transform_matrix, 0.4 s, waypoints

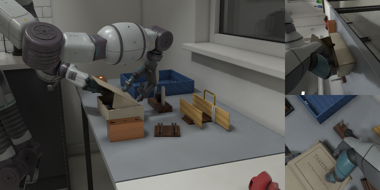R 617 -125 88, -67 -31 -68, 43 58 -69, 49, tips 21 11 154, 21 105 155, 9 55 93. L 490 -67 89, 79 41 -46, -50 86 -8, 0, tips 22 -47 153, 25 -69 154, 9 -56 79. Base. Camera 747 -1377 440, -7 96 -27, 100 6 -3
right matrix: -0.603 0.432 -0.670 0.617 0.756 0.578 -0.308 -0.125 0.254 -0.692 -0.675 0.088; gripper: 0.049; thumb: 0.021 0.011 0.154; index: 0.021 0.105 0.155; middle: 0.009 0.055 0.093
left matrix: -0.369 -0.497 0.786 0.490 -0.291 0.864 0.410 -0.067 -0.883 -0.078 -0.463 0.089; gripper: 0.000; thumb: 0.022 -0.047 0.153; index: 0.025 -0.069 0.154; middle: 0.009 -0.056 0.079
base: 0.000 0.000 0.000

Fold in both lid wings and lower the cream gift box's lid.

right matrix: -0.603 0.432 -0.670 0.618 0.756 0.578 -0.308 -0.125 0.254 -0.692 -0.675 0.088; index: 0.021 0.106 0.155
left matrix: -0.369 -0.497 0.786 0.490 -0.292 0.864 0.410 -0.067 -0.883 -0.078 -0.464 0.089; gripper: 0.004; thumb: 0.022 -0.039 0.153; index: 0.024 -0.076 0.155; middle: 0.009 -0.054 0.082
